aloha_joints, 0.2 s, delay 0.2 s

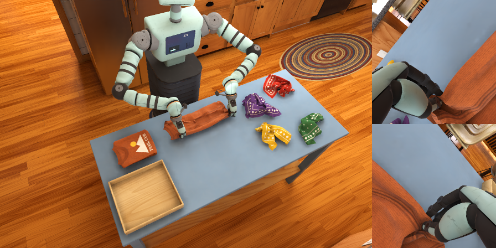R joints 57 54 -62 103 67 -82 88, 517 -189 884, -12 0 -99, 99 0 -12, 0, tips 14 35 103, 20 48 104, 3 46 105. L joints 61 49 -67 104 67 -86 96, 508 144 886, -12 0 -99, -99 0 12, 0, tips 10 -38 102, 18 -46 105, 2 -47 105. Torso joints 283. Base. Camera 1202 -522 2098, -50 27 -82, 43 90 3
[1.072, 0.857, -1.177, 1.809, 1.173, -1.501, 1.681, 0.00, 0.010, -0.038, 0.102, 0.018, -0.046, 0.105, 0.002, -0.047, 0.105, 0.987, 0.940, -1.085, 1.796, 1.172, -1.434, 1.541, 0.00, 0.014, 0.035, 0.103, 0.020, 0.048, 0.104, 0.003, 0.046, 0.105, 0.283, 0.000, 0.000, 0.000]

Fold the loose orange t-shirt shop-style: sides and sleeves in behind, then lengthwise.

[1.104, 0.926, -1.154, 1.967, 1.220, -1.607, 1.789, 0.00, 0.016, -0.057, 0.091, 0.016, -0.030, 0.097, 0.004, -0.039, 0.101, 1.007, 1.021, -1.058, 1.958, 1.211, -1.523, 1.642, 0.00, 0.016, 0.057, 0.092, 0.016, 0.032, 0.097, 0.004, 0.038, 0.101, 0.283, 0.000, 0.000, 0.000]
